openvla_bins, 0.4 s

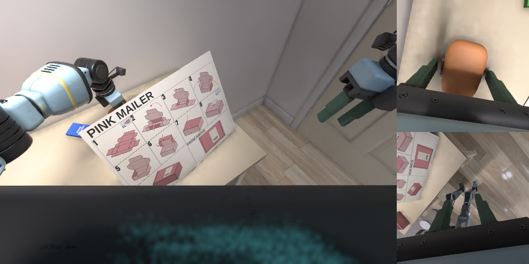R 290 -31 412, -27 54 80, 96 14 23, 45. L -302 -85 766, 10 48 87, 72 57 -40, 93. Base. Head 0 56. Camera 1412, 0 -56 -83

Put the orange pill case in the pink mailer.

128 128 128 128 128 128 105 128 129 130 128 128 128 205 128 128 128 128 128
